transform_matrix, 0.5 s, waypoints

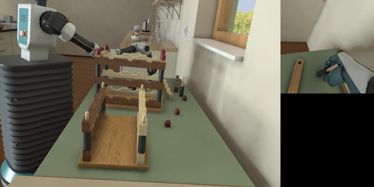R 724 -287 59, 0 0 -100, 100 -7 0, 16, tips 15 31 124, 24 63 125, 6 61 125, -10 40 59, -21 40 53. Base. Camera -529 -1406 455, 68 66 -32, 71 -70 7
matrix: 0.074 0.997 -0.004 0.724 0.997 -0.074 -0.004 -0.287 -0.005 -0.003 -1.000 0.059; gripper: 0.016; thumb: 0.015 0.031 0.124; index: 0.024 0.063 0.125; middle: 0.006 0.061 0.125; ring: -0.010 0.040 0.059; little: -0.021 0.040 0.053
base: 0.000 0.000 0.000

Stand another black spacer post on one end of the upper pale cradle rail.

matrix: 0.074 0.997 -0.003 0.725 0.997 -0.074 -0.004 -0.288 -0.004 -0.003 -1.000 0.075; gripper: 0.001; thumb: 0.016 0.048 0.119; index: 0.023 0.055 0.123; middle: 0.006 0.053 0.122; ring: -0.010 0.038 0.058
